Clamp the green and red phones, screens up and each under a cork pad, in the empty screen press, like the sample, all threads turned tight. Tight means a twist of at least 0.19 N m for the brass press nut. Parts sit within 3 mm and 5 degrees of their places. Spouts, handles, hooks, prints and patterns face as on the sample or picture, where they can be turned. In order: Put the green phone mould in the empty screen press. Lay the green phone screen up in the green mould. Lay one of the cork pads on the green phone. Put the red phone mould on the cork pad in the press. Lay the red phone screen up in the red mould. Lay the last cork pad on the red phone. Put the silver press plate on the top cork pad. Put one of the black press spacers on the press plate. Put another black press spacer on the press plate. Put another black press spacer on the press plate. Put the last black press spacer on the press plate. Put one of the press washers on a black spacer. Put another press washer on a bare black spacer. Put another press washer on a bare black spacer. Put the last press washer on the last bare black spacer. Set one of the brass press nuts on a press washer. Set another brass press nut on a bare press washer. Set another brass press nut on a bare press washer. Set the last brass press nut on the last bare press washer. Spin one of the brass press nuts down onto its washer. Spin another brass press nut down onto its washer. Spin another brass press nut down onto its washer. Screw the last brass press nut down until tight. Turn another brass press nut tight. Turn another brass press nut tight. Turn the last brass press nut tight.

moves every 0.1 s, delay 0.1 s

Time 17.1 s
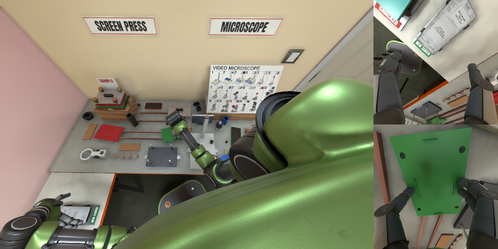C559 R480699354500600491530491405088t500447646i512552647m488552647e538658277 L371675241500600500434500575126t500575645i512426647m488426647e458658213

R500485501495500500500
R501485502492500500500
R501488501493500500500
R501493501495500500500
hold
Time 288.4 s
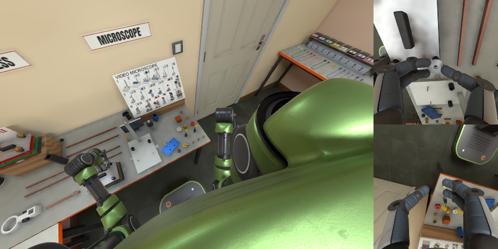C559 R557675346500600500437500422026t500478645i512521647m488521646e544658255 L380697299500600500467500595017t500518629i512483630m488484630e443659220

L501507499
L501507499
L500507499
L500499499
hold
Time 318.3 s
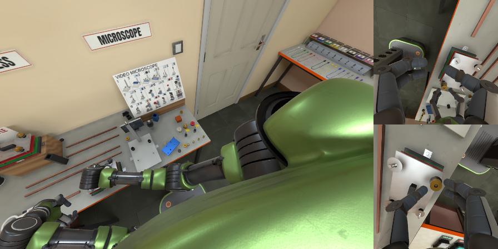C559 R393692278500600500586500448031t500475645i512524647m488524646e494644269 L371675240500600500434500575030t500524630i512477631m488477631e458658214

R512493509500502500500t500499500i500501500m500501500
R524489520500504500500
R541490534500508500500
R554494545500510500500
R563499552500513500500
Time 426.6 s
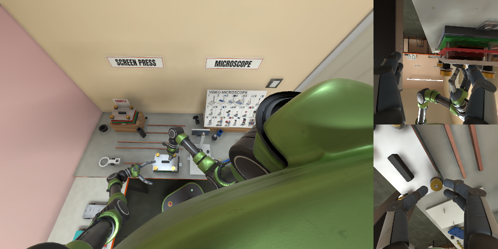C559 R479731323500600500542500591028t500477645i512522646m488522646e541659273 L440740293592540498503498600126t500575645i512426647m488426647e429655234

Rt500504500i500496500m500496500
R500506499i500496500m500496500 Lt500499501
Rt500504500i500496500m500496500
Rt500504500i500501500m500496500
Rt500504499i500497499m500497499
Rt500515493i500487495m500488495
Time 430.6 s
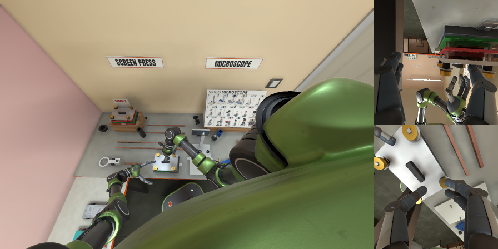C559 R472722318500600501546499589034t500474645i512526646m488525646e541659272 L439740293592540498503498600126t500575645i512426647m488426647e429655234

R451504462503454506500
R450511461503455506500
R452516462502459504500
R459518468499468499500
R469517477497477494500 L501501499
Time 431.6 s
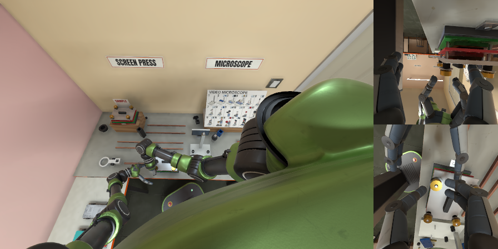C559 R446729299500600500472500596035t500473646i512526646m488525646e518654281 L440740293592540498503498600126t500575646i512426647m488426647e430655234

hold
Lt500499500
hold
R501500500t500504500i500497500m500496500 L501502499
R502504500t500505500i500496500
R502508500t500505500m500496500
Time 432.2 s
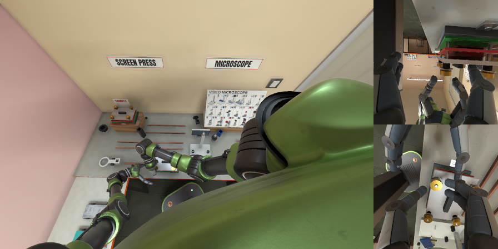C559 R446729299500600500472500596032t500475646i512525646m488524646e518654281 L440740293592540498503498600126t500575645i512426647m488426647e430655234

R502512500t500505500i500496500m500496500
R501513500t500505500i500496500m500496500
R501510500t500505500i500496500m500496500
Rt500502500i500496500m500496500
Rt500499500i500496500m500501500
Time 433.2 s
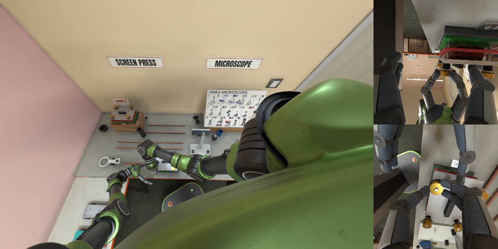C559 R447733299500600500472500596018t500482645i512517646m488517646e517654281 L440740293592540498503497600126t500575645i512426647m488426647e429655234

R500500500500518500500t500530483i500477489m500476489
R500500500500535500500i500477490
R500500501500549500500
R500499501500556500500i500478490
R500499501500559500500
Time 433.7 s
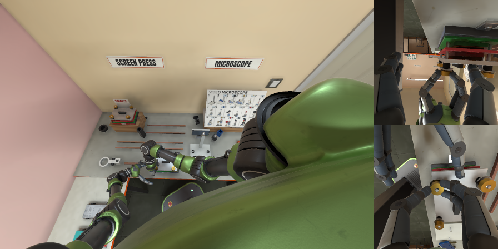C559 R446733299500600500507500600015t500484644i512516645m488516646e521655280 L440740293592540498503498600126t500575645i512426647m488426647e429655234

R500499501500560500500
R500499501500561501500 Lt500498501
R500499501500559501500
R500499501500547501500
R501499501500533501500
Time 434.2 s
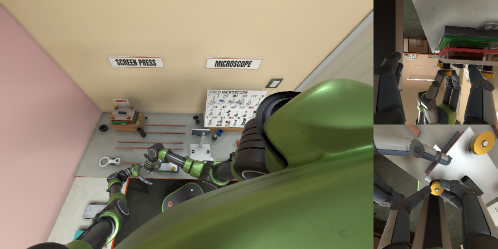C559 R446733299501600500579499561015t500484644i512516645m488516646e535658274 L440740293592540498503498600126t500575645i512426647m488426647e429655234

R501499501500520501500
R501499501500512501500
R501499500500508501500
R501499500500506501500
R501499500500505501500
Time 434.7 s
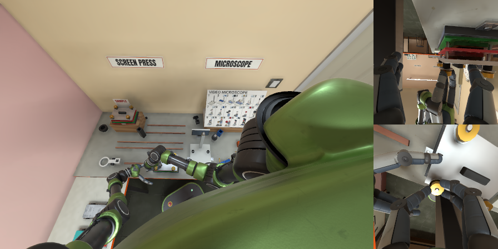C559 R446733299500600500589500545015t500484644i512516645m488516646e538659272 L440740293592540498503498600126t500575646i512426647m488426647e429655234

R501499500500505500500
R501499500500505500500
R501499501500505500500
R501499501500505500500
R501499500500505500500t500528485
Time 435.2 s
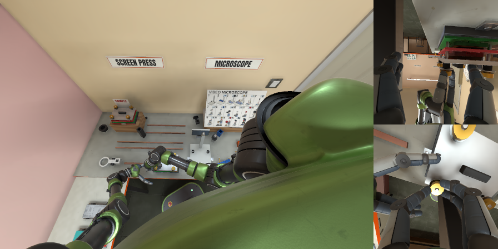C559 R446733299500600499592500540015t500484644i512516645m488517646e539659272 L440740293592540498503498600126t500575646i512426647m488426647e429655234

R501499500500505500500
R501499500500506501500
R501499501500508501500
R501499501500511500500
R501499500500512500500
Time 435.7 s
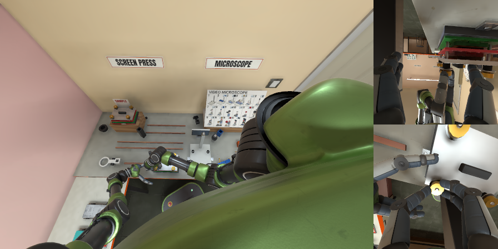C559 R446733299500600499595500532015t500484644i512516645m488516646e540659271 L440740293592540498503498600126t500575646i512426647m488426647e429655234

R501499500501514500500
R501499500501514500500
R501499501500514500500
R501499501500514501500
R501499501500514501500
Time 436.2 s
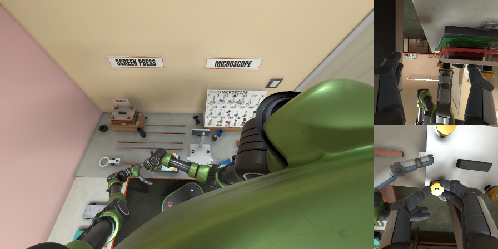C559 R446733299501600500599499516015t500484644i512516645m488517646e541659270 L440740293592540498503498600126t500575646i512426647m488426647e429655234

R501499500500514501500
R501499500500514500500
R501499500500514500500
R501499501500514500500
hold
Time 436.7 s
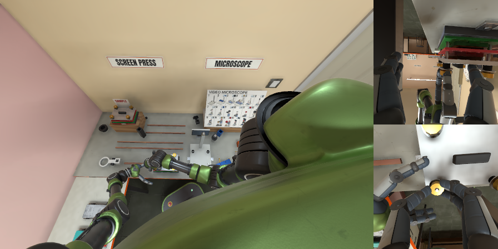C559 R446733299500600499600500498015t500484644i512516645m488516646e542659270 L440740293592540498503498600126t500575646i512426647m488426647e429655234

hold
R501499500501503500500 Lt500499500
hold
hold
hold
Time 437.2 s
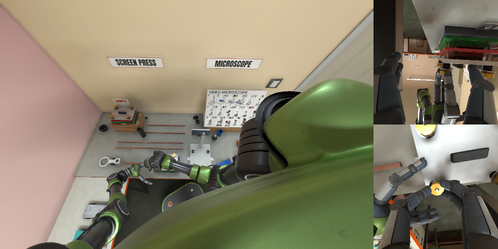C559 R446733299500600500600500491015t500484644i512516645m488517646e543659270 L440740293592540498503498600126t500575645i512426647m488426647e429655234

Rt500521490i500483493m500481492 Lt500499501
R501498500t500507497i500494498m500493498
Rt500499500i500501500m500501500
R501497500t500498500i500502500m500502500
R501494500500497501500t500498500i500503500m500503500
R501491499500493500500t500497500i500504500m500503500
R501491498500483500500t500493500i500507500m500506500
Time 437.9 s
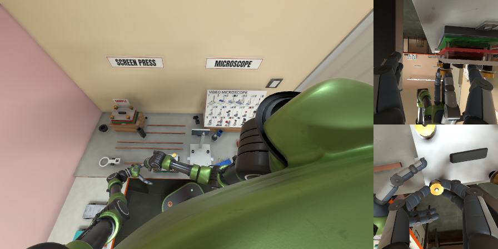C559 R446732299500600500600500492022t500480645i512518646m488520646e543659269 L440740293592540499503498600126t500575646i512426647m488426647e429655234

R501494498500474500500t500494501i500506501
R501496499500464500500
R501497500499458500500 Lt500499500
R500497499499455500500t500499500i500501500
R500497499499453501500i500501500
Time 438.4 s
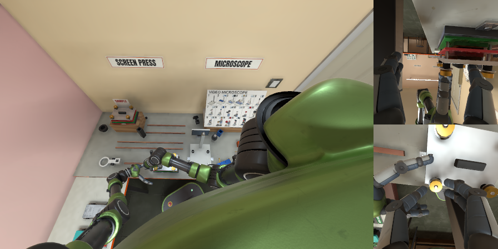C559 R446730299501600500595499532033t500474645i512524647m488525646e540659271 L440740293592540499503498600126t500575646i512426647m488426647e429655234

R499497499500453501500
R500497499500453501500
R500497500500453500500
R501497500499453500500
R501497500499455500500
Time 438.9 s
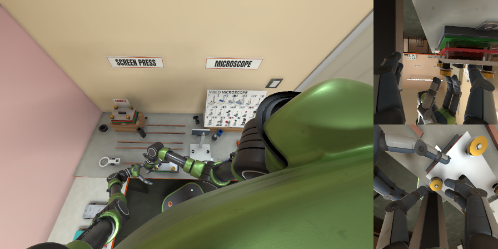C559 R446730299500600501558499582034t500474645i512525647m488526646e531658276 L440740293592540498503498600126t500575645i512426647m488426647e429655234

R500497499499458500500
R500497499500464500500
R501498499500472500500
R501498499500482500500
hold
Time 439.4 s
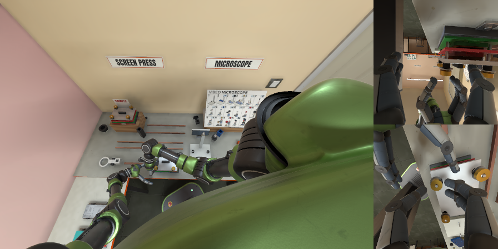C559 R446729299500600500511500599034t500474645i512525647m488526646e524656279 L440740293592540498503498600126t500575645i512426647m488426647e430655234

hold
hold
hold
R501504500t500504500i500496500m500496500
R502509500i500495500m500495500
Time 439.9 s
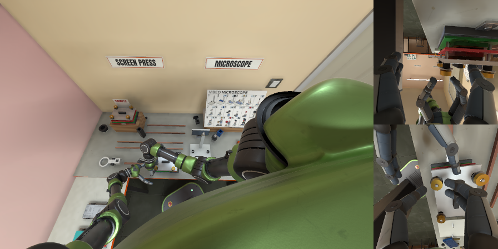C559 R446729299500600500505500600034t500474645i512525647m488525646e523656279 L440740293592540498503498600126t500575645i512426647m488426647e429655234

R502513500t500504500
R502514500t500504500i500495500m500495500
R501511500t500504500i500495500m500495500
Rt500504500i500495500
Rt500504500i500495500m500495500
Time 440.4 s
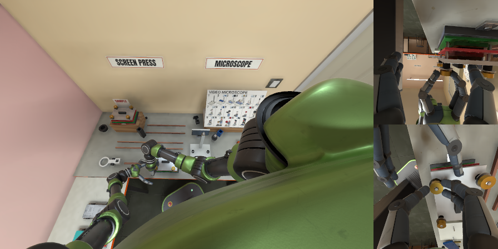C559 R446733299500600500506500600021t500480645i512518647m488518646e523656280 L440740293592540498503498600126t500575645i512426647m488426647e429655234

Rt500501500i500499500m500499500
Rt500512496i500491497m500491497 Lt500499501
Rt500523489i500482492m500483493
Rt500530483i500475488m500476489
Ri500476489
R501500500500504500500t500529484i500476489m500477489
R501499500500508500500t500528485
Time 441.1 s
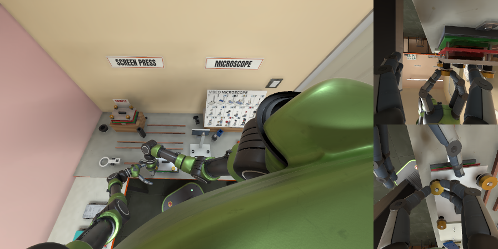C559 R446733299500600500506500600015t500484644i512516646m488516646e523656280 L440740293592540498503498600126t500575646i512426647m488426647e430655234

R501499500500511500500
R501500500500513500500 Lt500499500
R501500500500513500500
R501499500499513500500
R501499500499511500500
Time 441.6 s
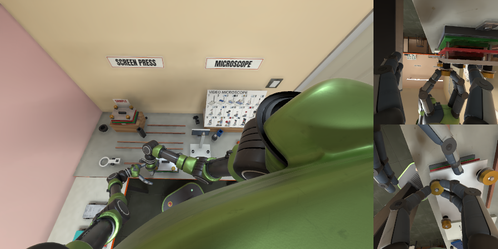C559 R446734299500600500520500598015t500484644i512516646m488516646e525656279 L440740293592540498503498600126t500575645i512426647m488426647e430655234

R501500500499509500500
R501500500500507500500
R501499500500506500500
R501499500500506500500
R501500500500505500500
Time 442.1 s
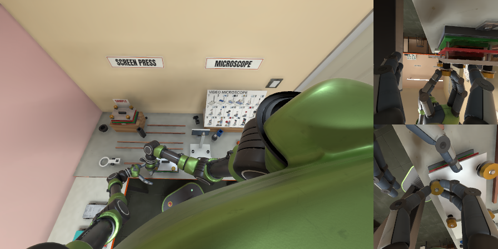C559 R446733299500600500529500596015t500484644i512516646m488516646e526657278 L440740293592540498503498600126t500575645i512426647m488426647e429655234

R501500500500505500500
R501499500500505500500
R501499500500505500500
R501499500500505500500
R501500500500505501500
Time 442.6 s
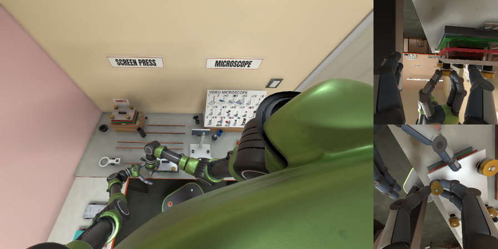C559 R446733299500600500535500594015t500484644i512516646m488516646e527657278 L440740293592540498503498600126t500575645i512426647m488426647e430655234

R501500500500506501500
R501499500499508500500
R501499500499511500500 Lt500498501
R501499500500513500500
R501500500500514500500
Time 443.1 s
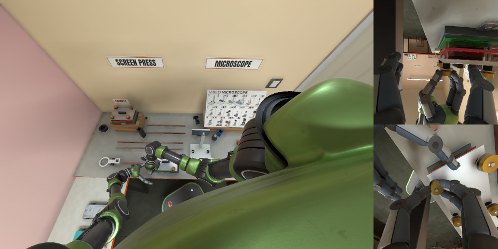C559 R446733299500600500543500590015t500484644i512516646m488516646e529657277 L440740293592540498503498600126t500575645i512426647m488426647e429655234

R501499500500514500500
R501499500500514500500
R501500500500514500500
R501500500500514501500
R501499500500515501500 Lt500499500
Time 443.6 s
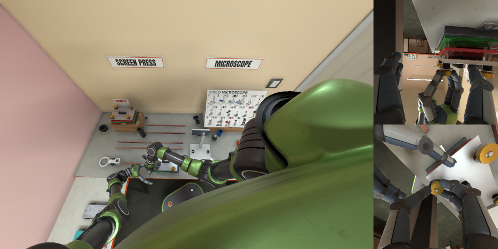C559 R446734299501600500559500580015t500484644i512515646m488516646e532658275 L440740293592540498503498600126t500575646i512426647m488426647e430655234

R501499500500515501500
R501499500500515500500
R501499500500514500500
R501500500500514500500
R501500500500514500500
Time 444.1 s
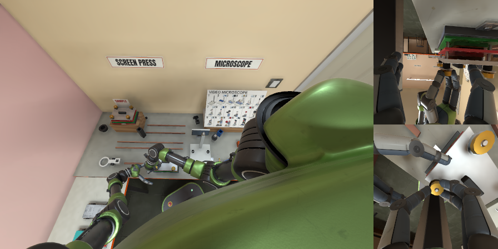C559 R446733299500600500573500568015t500484644i512516646m488516646e535658274 L440740293592540498503498600126t500575645i512426647m488426647e430655234

R501499500500514500500
R501499500500514500500
R501499500500514501500
R501499500500514501500
R501499500500512501500 Lt500498501
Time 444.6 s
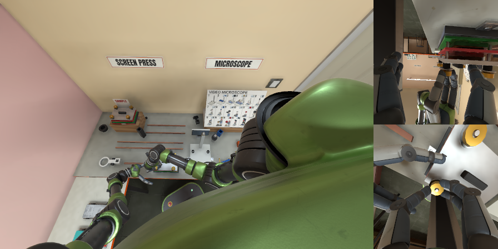C559 R446733299500600500584500554015t500484644i512515646m488516646e537658272 L440740293592540498503498600126t500575645i512426647m488426647e430655234

R501499500500509500500
R501499500500507500500
R501499500500506500500
R501499500500506500500
R501499500500505500500
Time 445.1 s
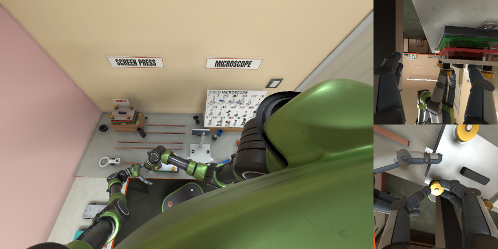C559 R446734299500600500589500545015t500484644i512515646m488516646e538659272 L440740293592540498503498600126t500575645i512426647m488426647e429655234

R501499500500505501500 Lt500499501
R501499500500505501500
R501499500500506501500
R501499500500506500500
R501500500500500500500
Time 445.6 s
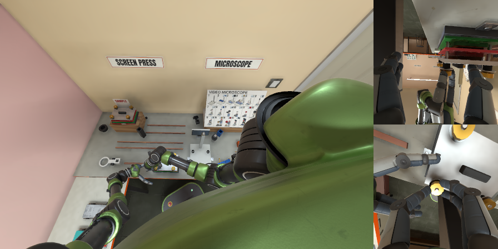C559 R446733299500600500592500540015t500484644i512515646m488516646e539659271 L440740293592540498503498600126t500575646i512426647m488426647e429655234

R501500500500498500500
hold
hold
Lt500499500
hold
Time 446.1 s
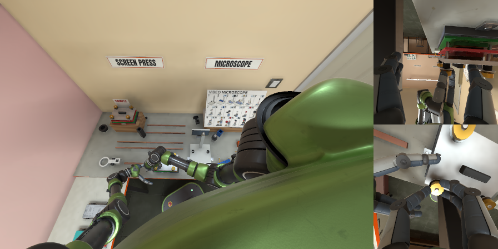C559 R446734299500600500591500541015t500484644i512515646m488516646e539659272 L440740293592540499503498600126t500575646i512426647m488426647e429655234

R501499500500503500500
R501499500500505500500
hold
Rt500527486i500476489m500476489
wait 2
R501499500500503501500
R501499500500504501500
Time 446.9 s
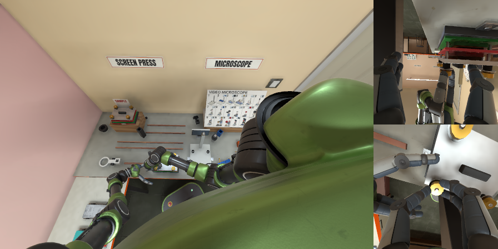C559 R446734299500600500593499538015t500484644i512515646m488516646e539659271 L440740293592540498503498600126t500575645i512426647m488426647e429655234

hold
hold
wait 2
R501499500500502500500t500515494i500487495m500487495
Rt500499500i500499500m500499500
Rt500499500i500501500m500501500
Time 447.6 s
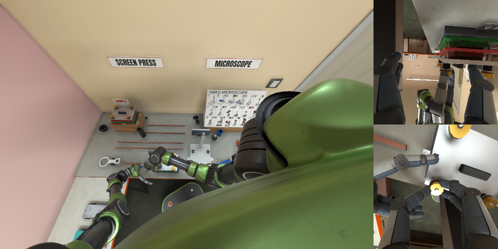C559 R446733299500600501593500536016t500482644i512515646m488517646e540659271 L440740293592540498503498600126t500575645i512426647m488426647e429655234

R501497499t500498500i500503500m500502500
R501490500500500500500t500497500i500504500m500503500
R501482502500496500500t500494500i500509500m500506500
R501478510500486500500t500493500i500509500m500507500
R501480519500474500500t500495500i500506500m500505500
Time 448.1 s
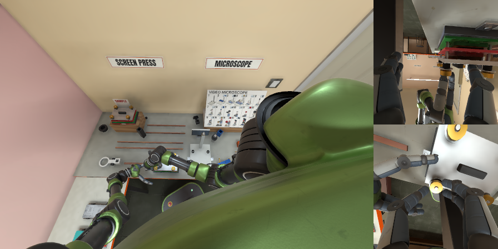C559 R446729300500600501592500539030t500476645i512523646m488523646e540659271 L440740293592540499503498600126t500575645i512426647m488426647e429655234

R501484525499463500500
R502489528499456500500
R501491528499453500500t500500501
R502494528500452500500
R502495527500451500500
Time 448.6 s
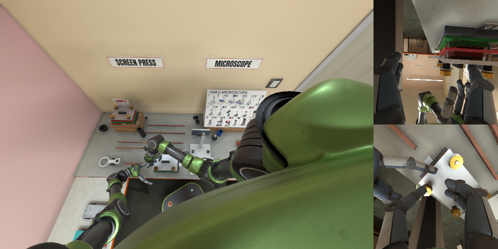C559 R446725309500600500563500578035t500473645i512526646m488525646e532658277 L440740293592540498503498600126t500575646i512426647m488426647e429655234

R502497527500451500500
R502500527499453500500
R502504527499456500500
R502509522499462500500
R501512516500470500500
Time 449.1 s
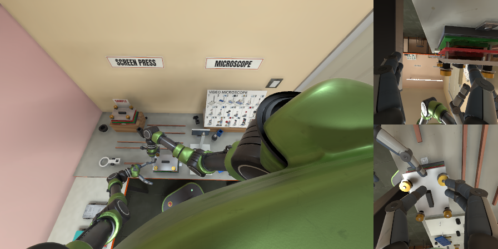C559 R447725320499600500505500600035t500473646i512526646m488525646e519653287 L440740293592540498503498600126t500575646i512426647m488426647e430655234

R501510508500481500500
hold
hold
R501501500
hold
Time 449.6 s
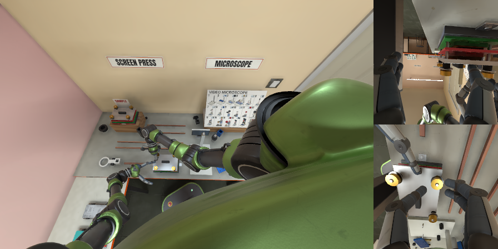C559 R447728323499600499483500599035t500473646i512526646m488525646e513650292 L440740293592540498503498600126t500575645i512426647m488426647e430655234

hold
R500504500t500505500i500496500m500496500
R499508501m500495500
R499512501t500506500i500496500
R500514500t500506500i500496500m500495500
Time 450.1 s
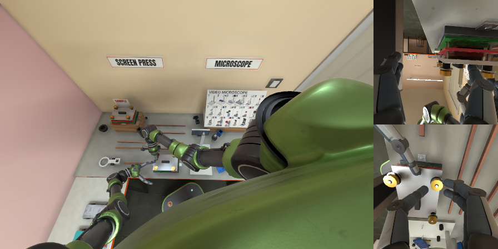C559 R447731323500600499483500599027t500478646i512522646m488521646e511649293 L440740293592540498503498600126t500575645i512426647m488426647e430655234

R501511500t500506500i500496500m500495500
Rt500506500i500496500m500495500
Rt500500499i500496500m500495500
Rt500502499i500500501m500499500
Rt500514494i500492497m500491497 Lt500499500
Rt500526488i500483493m500483493
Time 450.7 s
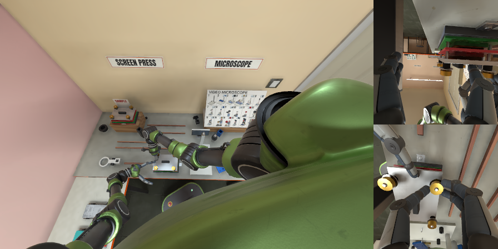C559 R447733324500600499483500599020t500481646i512519647m488517647e510649293 L440740293592540498503498600126t500575645i512426647m488426647e429655234

Rt500533482i500476489m500476489
hold
R500500500500504500500 Lt500499501
R500500501500508500500t500530484
R500500501500511500500m500477489
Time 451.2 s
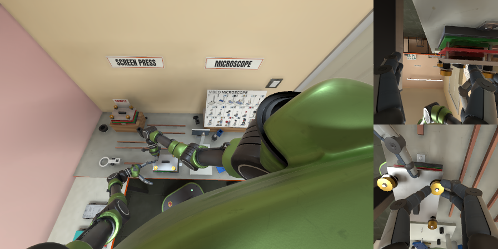C559 R447733323500600500484500599015t500484644i512517646m488516646e511649293 L440740293592540498503498600126t500576645i512426647m488426647e429655234

R500500501500513500500
R500500501500513500500
R500499501500514500500
R500500501500514500500
R500500501500514500500
